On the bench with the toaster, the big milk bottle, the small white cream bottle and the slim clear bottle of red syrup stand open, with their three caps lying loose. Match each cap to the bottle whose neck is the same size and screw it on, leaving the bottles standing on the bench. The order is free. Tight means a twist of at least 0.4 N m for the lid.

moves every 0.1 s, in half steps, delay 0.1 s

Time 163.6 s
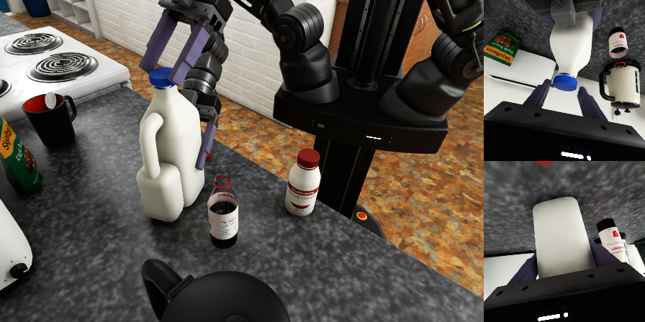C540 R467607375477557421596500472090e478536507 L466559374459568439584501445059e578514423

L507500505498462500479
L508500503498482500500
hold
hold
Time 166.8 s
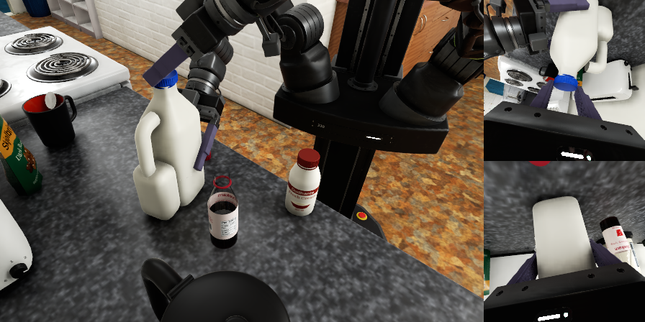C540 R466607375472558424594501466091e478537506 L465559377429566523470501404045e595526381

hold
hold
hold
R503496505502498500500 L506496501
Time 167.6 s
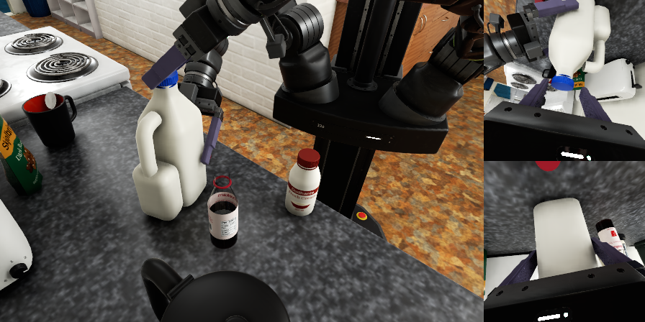C540 R468605379478561424596500472110e485526506 L467558376431567527464500407067e595528380

R509482525512500498500e572426476 L512502484502504502500
R509484523510500497500e561446482 L512502484500504500500
R509484521510500497500e541472498 L512502486500506500500
R509482523510500497500e515502522 L512502486500506502500
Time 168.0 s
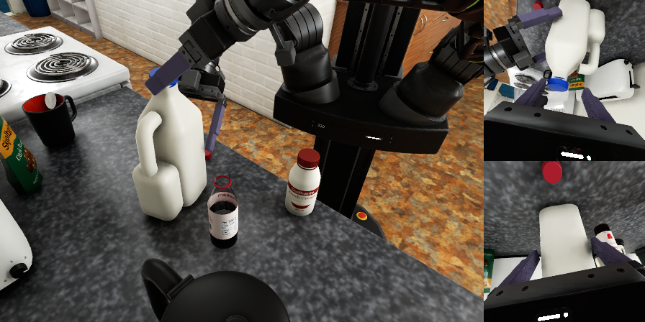C540 R470601384479568430596501472110e500510502 L470558372431566530461500408076e596529378

R514478530517498496460e498524540 L515510480500506502500
R530462547533496494460e495528540 L522532459502512502500
R548448561551494493460 L531554436503518505500
R562442565564490493500 L542568427505516509500
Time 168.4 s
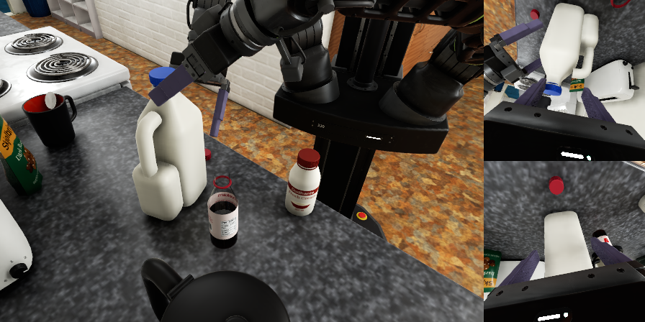C540 R471597390481576438596502473110e502513509 L472561368432566533456500410076e595534376

R564448559570482492500 L551572434506510513500
R545476553564476489460 L560572444508504515500
R520512543552472489461 L564572448508500515500
R494556527536476491500 L569572457510496516500e585558455
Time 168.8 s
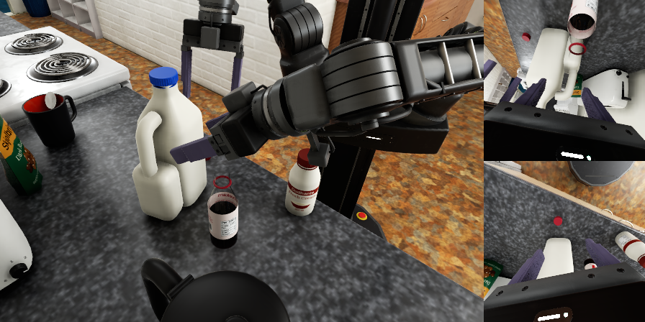C540 R483586402491597477599506486089e501508499 L482576352431559543447500415076e602546366

R481590509519482493500 L572572462510494517500e594562463
R478604497508490497500 L573568466510492517500
R481600493504494501500 L569562471510490517500
R484576496 L552548477508492513500
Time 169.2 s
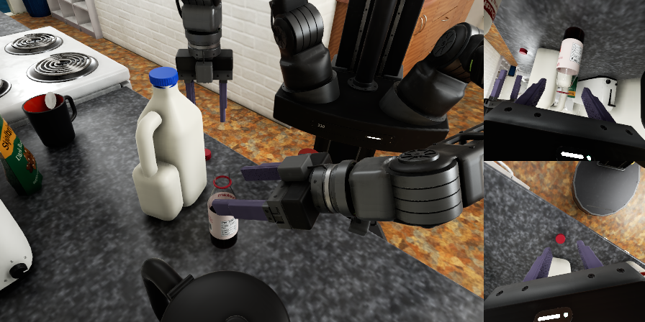C540 R481604406500600499600500503054e506500480 L498594341422545543451500413076e622558358

R490548499 L534530485505496509500
R494524501 L514512498
L504502501
R500498500500500500500
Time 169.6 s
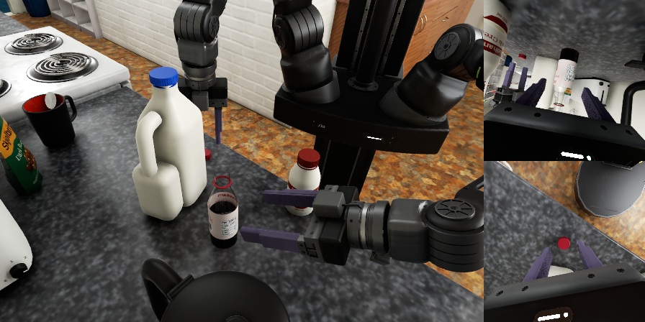C540 R479616405500600500600500504054e511498466 L506602338417537542455500411076e632566357

hold
hold
L502498502
hold
R501498504
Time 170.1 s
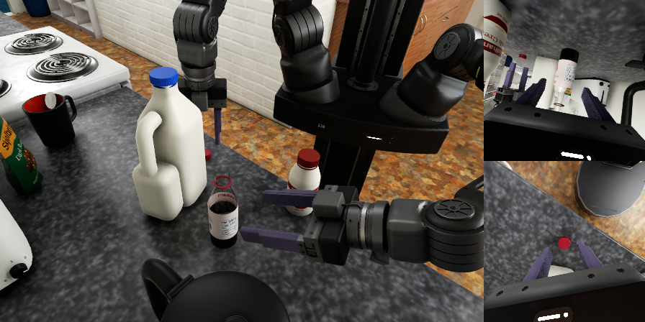C540 R479616405500600500600500504054e511498465 L506602338417537542455500411076e632566357

R503498505 L501498504
hold
hold
hold
R500506502500500500491 L494504503500500500494
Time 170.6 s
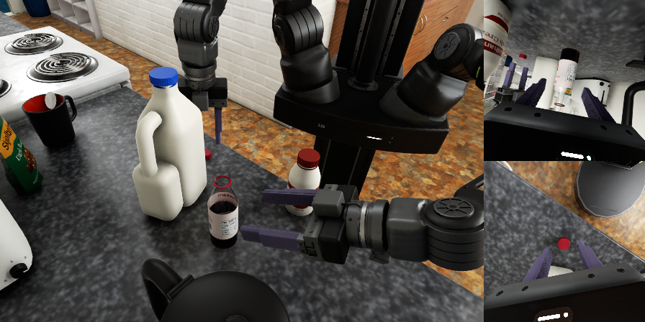C540 R479616406500600500600500504054e511498466 L506602338417538542455500411076e632566357

R498516502 L485508506
R500530500 L476516513
R502538502 L467520518
R502536502498500500500e510504459 L463524521
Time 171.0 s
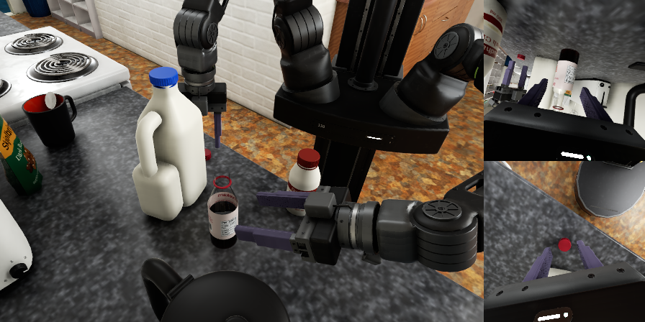C540 R478620405500600500600500504051e512498461 L503604339417537542455500411070e629567357

R502528500 L460526523
R502518500 L463526521
R502510502 L465524519
L474516515
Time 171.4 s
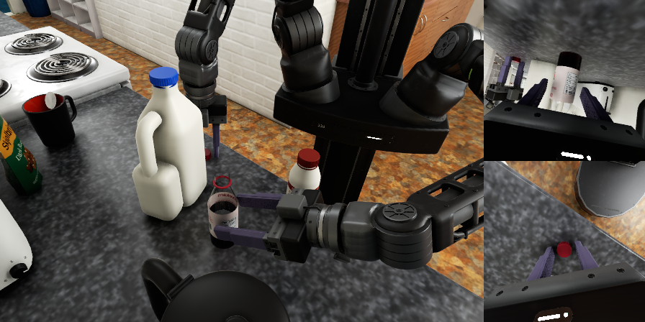C540 R478626405500600500600500504045e514499454 L495609343417537542455500411070e623570357

R502500502500500500474 L484510512500498500475
L493504505
hold
hold
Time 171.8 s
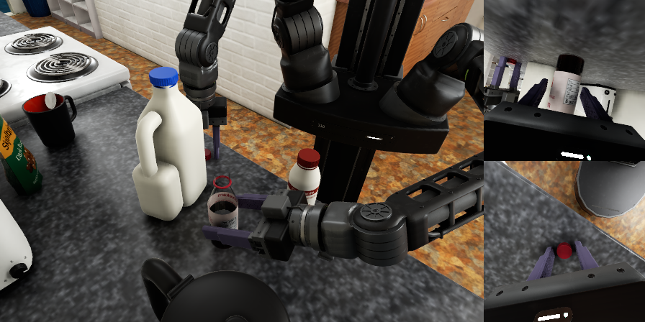C540 R479627406500600500600500504045e514499454 L490613346417537542455500411070e619572358

hold
hold
hold
hold
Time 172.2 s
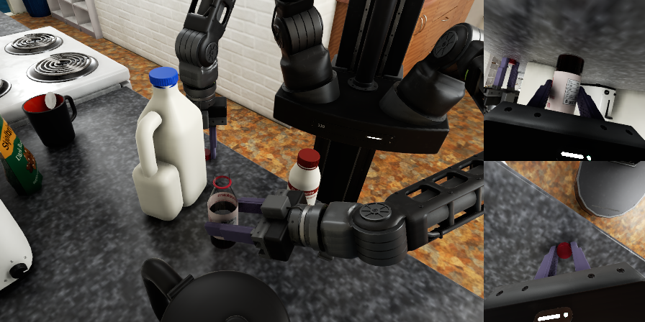C540 R478627406500600500600500504028e514499454 L490613346417538542455500411051e619572358

R502496500
R502486502 L502494502
R502474502500498500500 L504492503
R510452499497486504500 L505490509
R519430497493474507500 L508490515
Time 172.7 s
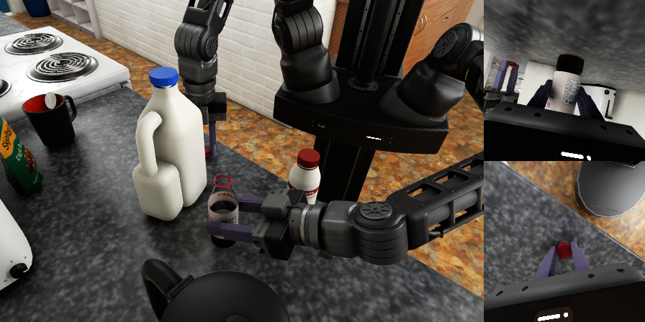C540 R479623405500600500600500506028e513498457 L490612346417538541455500411051e620572358

R529418498491458509500 L508494515
R535414497488444512500e445536632 L505502511
R538410487490436517500e459538603 L501504506
R541408479491428519500 L504502503
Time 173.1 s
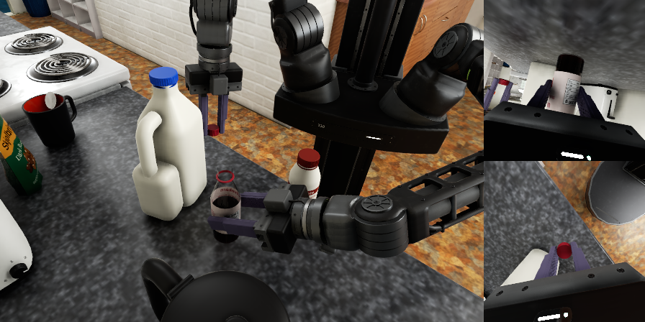C540 R485605404493599490591511540028e504502484 L491612348417538541455500411051e622571357

R546416460498422514500 L504500501
R545432440507420507500
R545444423514420504500
R544452417516422500500 L502498500
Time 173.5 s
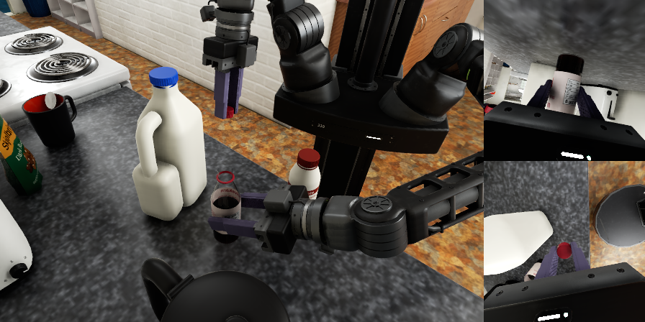C540 R494589393493599486552516584028e501504488 L491613349417538541455500411051e622571357

R536456412514420500500
R523462406508420503500
R506474402499420506500
R490486398493420509500
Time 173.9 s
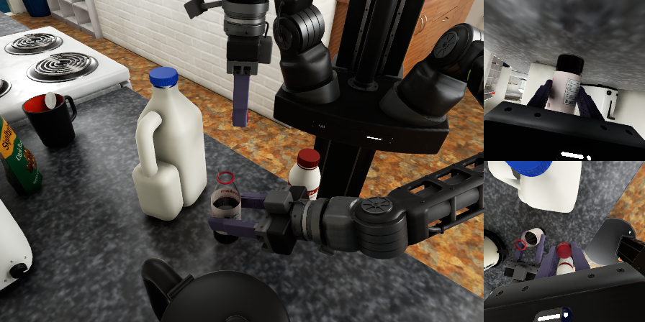C540 R500580373497600493495507600028e520496461 L491613348417538541455500411051e622571357

R479494402488428511500
R478498414488440512500
R482502439493458509500
R489504464495478505500
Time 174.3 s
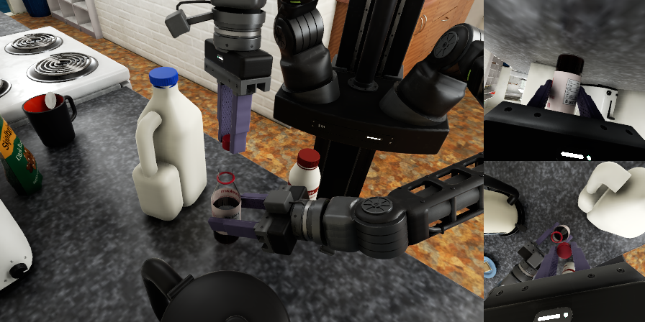C540 R496579352495599485447510584028e525499444 L491613348417538541455500411051e622571357

R494504485
hold
hold
hold
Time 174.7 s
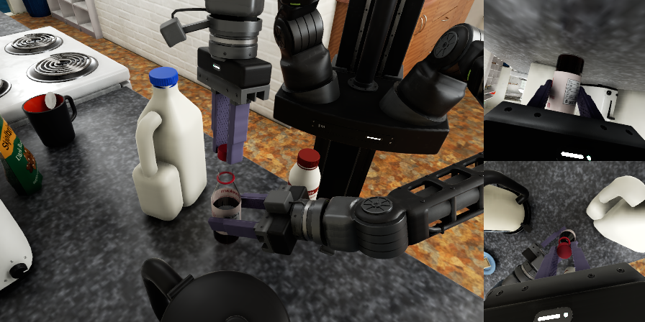C540 R495580349494598483442510581028e524501440 L491613348417538541455500411051e622571357

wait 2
R499498504
hold
R500498502
hold
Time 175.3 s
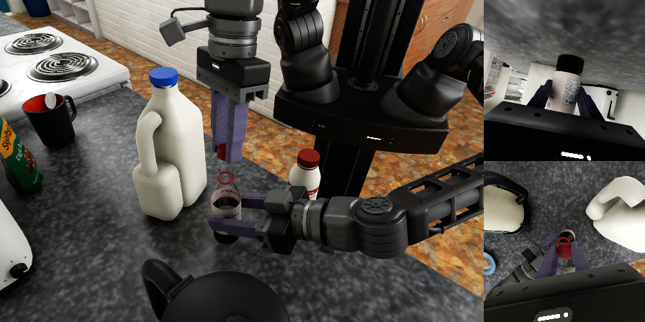C540 R494580349494598483442510581028e524500440 L491613348417538541455500411051e622571357

hold
R500510500
R501520496
R501524494e508506483
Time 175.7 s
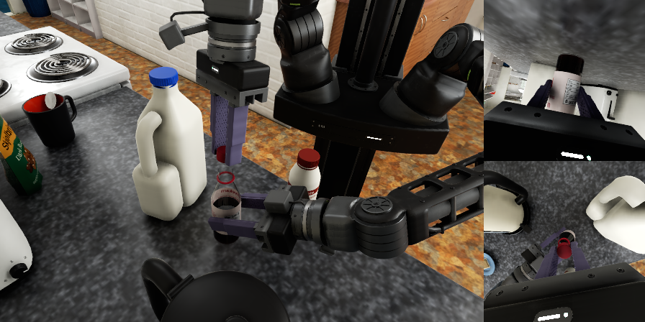C540 R494581348494599484442510581028e524501440 L491613348417538541455500411051e622571357

R501520496500498502500
R501512496
R500504498502500500500
R500502500506500497500
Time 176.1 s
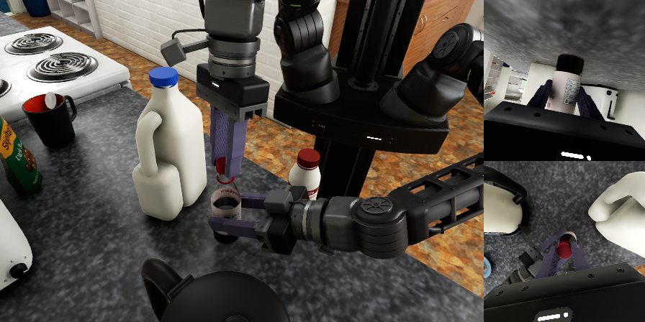C540 R494585347494599484441509581028e525502437 L491613348417538541455500411051e622571357

R500504500513500496500
R500508502515500494500
R502508502515500494500
R502508502513500496500
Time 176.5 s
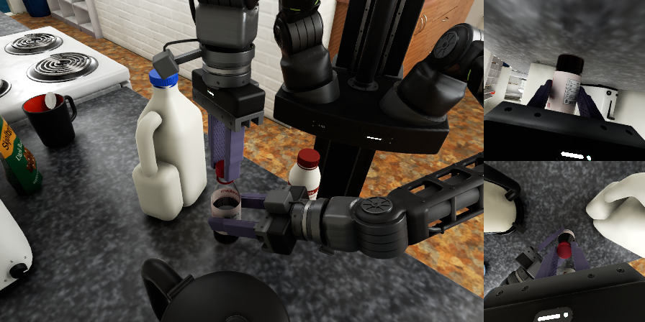C540 R494587347498600494442504581028e525505431 L491613348417538541455501410051e622571357

R504506503510504497500
R502502502504522499500
R502502502500544498500
R501502504500570498500
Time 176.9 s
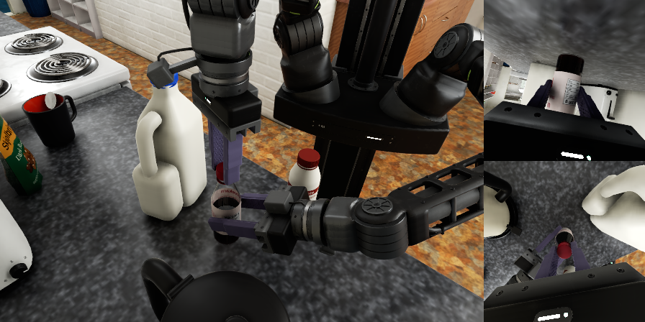C540 R494588347500600499452500588028e525509426 L491613348417537541455500411051e622571357

R502502502500592500500e522508485
R502502502500602500500
R502502502500602500500
R502502502500602498500
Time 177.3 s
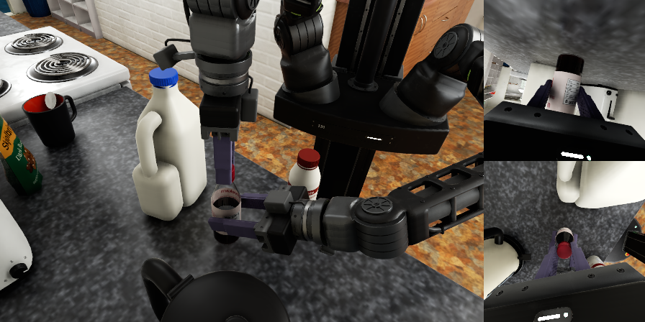C540 R494588347499600500518500598028e529509424 L491613348417538541455500411051e622571357

R502502502500602500500e525510483
R502502502500604500500
R502502502498604500500
R500502502498602500500e524512485
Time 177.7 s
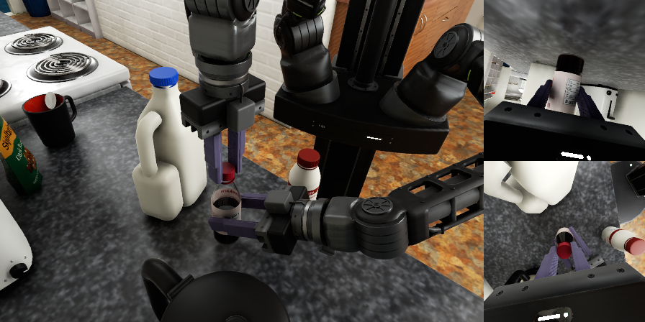C540 R494588347500600501582500558028e534511421 L491613348417538541455500411051e622571357

R500502502498602500500e518510486
R502502500498602500500
R500502502498604502500e500502498
R500502502498604502500
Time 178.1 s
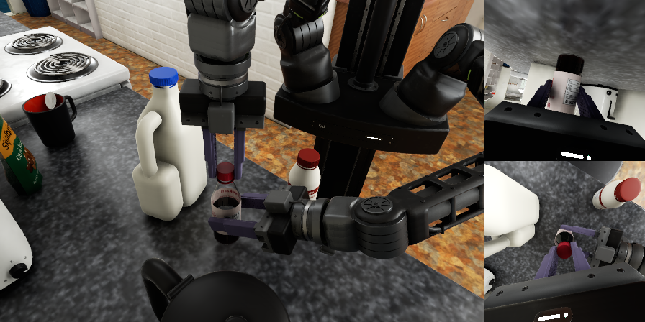C540 R494588347500600501600500495028e538513419 L491613348417538541455500411051e622571357

R500502502498602500500e498500498
R500502502498602502500e496498499
R500502502498604502500
R500502502498604502500e500502498
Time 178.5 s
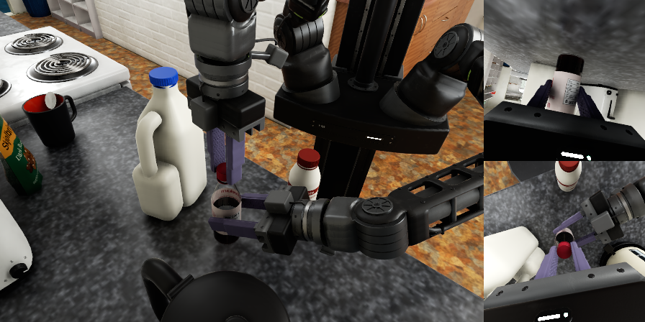C540 R494588347500600500560500420028e537512419 L491613348417537542455500411051e622571357

R500502502500602502500
R498502502500602502500e498500498
R500502502500602502500e496498499
R497502504500600502500
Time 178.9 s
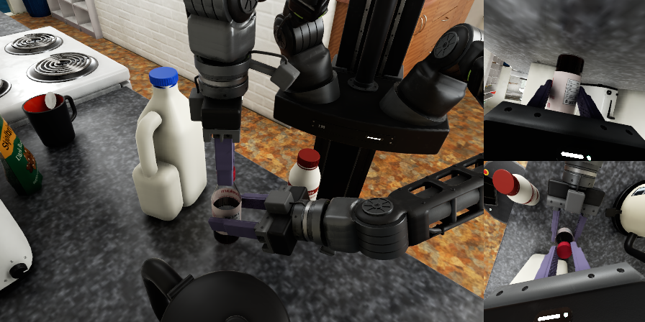C540 R494588347501600500487501401028e537513419 L491613348417537542455500411051e622572357

R499502504500594502500e500502500
R500502502500578502500
R499502504500562502500
R500502502500556502500e500502498
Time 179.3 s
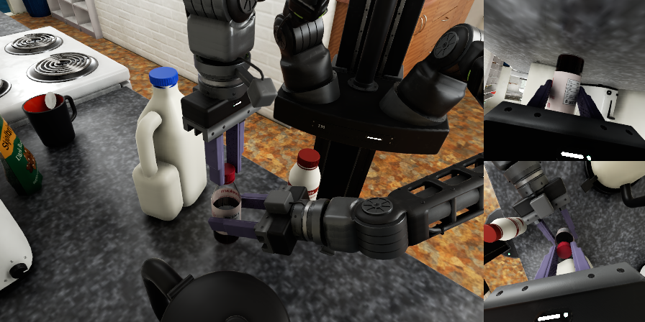C540 R494588347501600500431500428028e537512419 L491613348417537542455500411051e622572357

R500502502500552502500
R497502504500542500500
R498502502500532502500
R496502501500526502500
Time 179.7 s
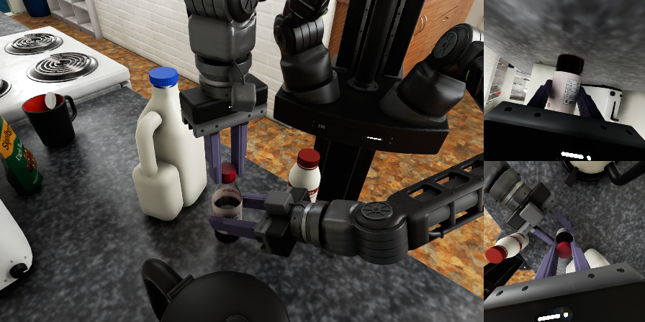C540 R494588347501600500413501450029e538512419 L492613349419537546451501413051e620572358

hold
R498502502
hold
R498502502500510502522 L500498498498492502522
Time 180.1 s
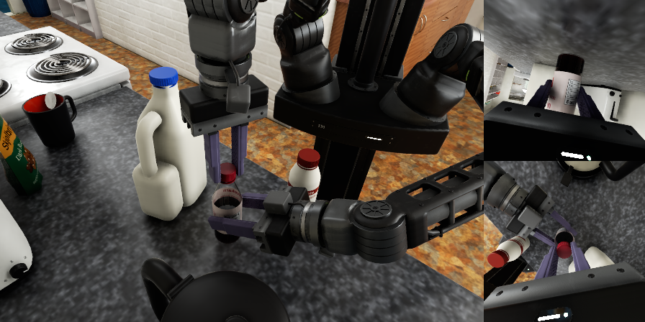C540 R494588347501600500411501455028e538513419 L491613349419537545452501412051e620572357

hold
hold
L500500498498494500500
hold
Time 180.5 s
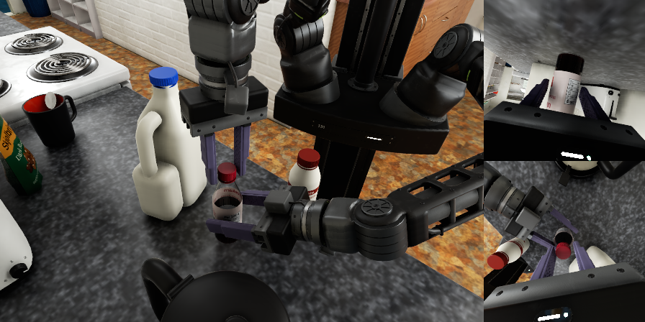C540 R494589347500600500410500457043e538513419 L491613349418537543454500411070e621572357

R500498502
R500496502 L502500500
R500488502e492496503 L513498496
R501478504498500500500e486490510 L526496489
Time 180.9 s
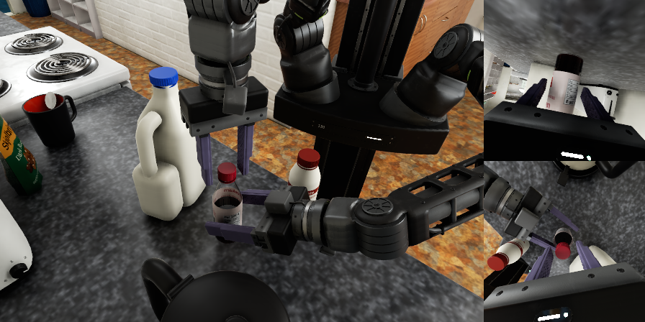C540 R494588347500600500409500458050e539513419 L491613348417537542455500411073e622572357

R503468508494500501500e489480525 L545492480
R504460513490500503500e499470536 L562488472
R508460517485500506500e509462550 L569482467
R509470521483500508500 L567480471
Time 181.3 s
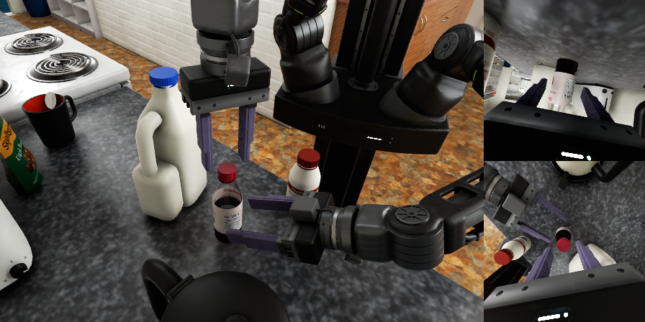C540 R494582348499600496409497458050e537508424 L500611344417537541455500411073e629570357

R505480519487500506500 L549482479
R504488513492500503500 L530486486
R501496506 L513494494
hold
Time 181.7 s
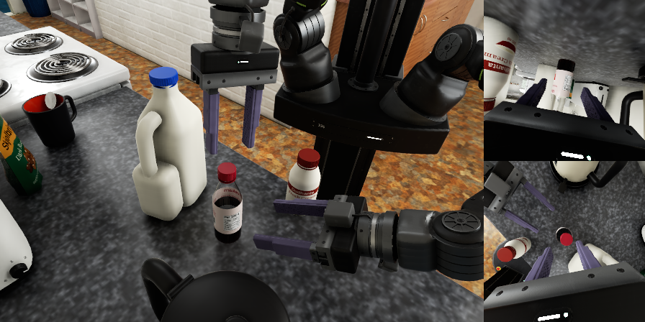C540 R496578351495599486409489459050e539501435 L512608338417537542455500411073e637568357

hold
hold
hold
hold
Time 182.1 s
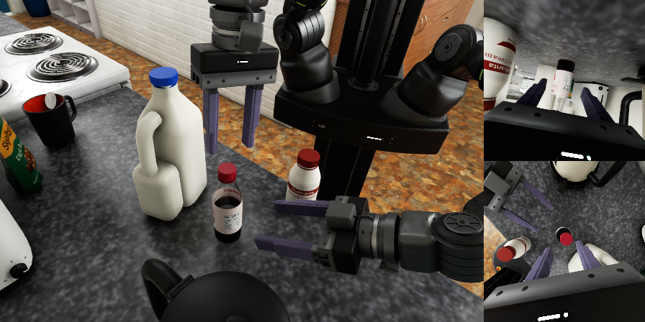C540 R496578351495599486409489459050e539501436 L512608338417537542455500411073e637568357

hold
L502498502
hold
hold
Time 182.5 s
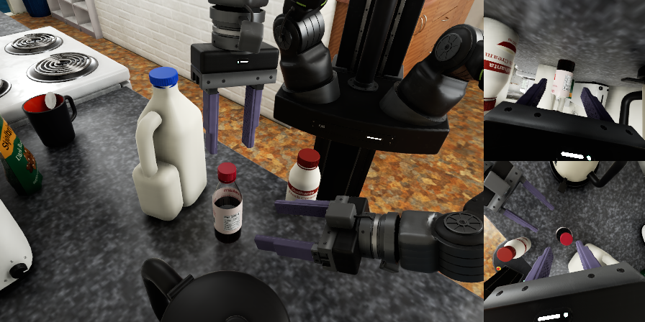C540 R496578351495599486409489459050e539501435 L512608338417537542455500411073e637568357

hold
hold
L500498502
done
